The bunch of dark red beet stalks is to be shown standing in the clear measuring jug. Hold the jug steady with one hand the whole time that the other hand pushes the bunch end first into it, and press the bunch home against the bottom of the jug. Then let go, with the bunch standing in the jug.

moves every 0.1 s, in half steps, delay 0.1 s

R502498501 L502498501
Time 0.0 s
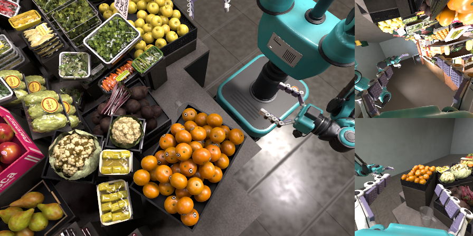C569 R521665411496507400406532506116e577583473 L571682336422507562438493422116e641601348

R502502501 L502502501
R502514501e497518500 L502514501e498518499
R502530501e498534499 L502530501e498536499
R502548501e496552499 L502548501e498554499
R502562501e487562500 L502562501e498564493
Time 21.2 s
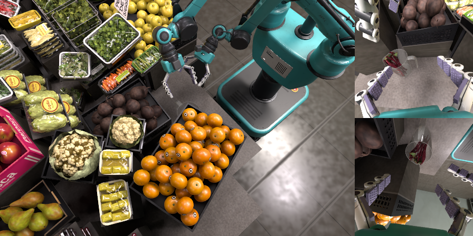C569 R498735372532576444584504554116e552628445 L505753398444553437425500566116e592642424

hold
L502496501
hold
hold
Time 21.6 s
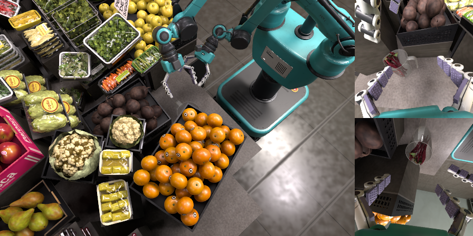C569 R498735372532577444584504554116e552627445 L505753398444553437425500567116e592642424

hold
hold
hold
hold
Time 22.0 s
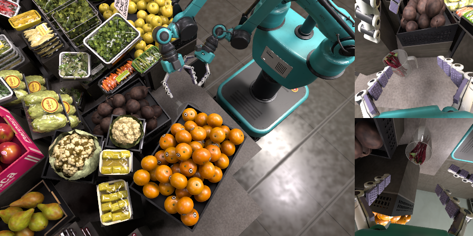C569 R498735372532577444584504554116e552627445 L505753398444553437425500567116e592642424

done
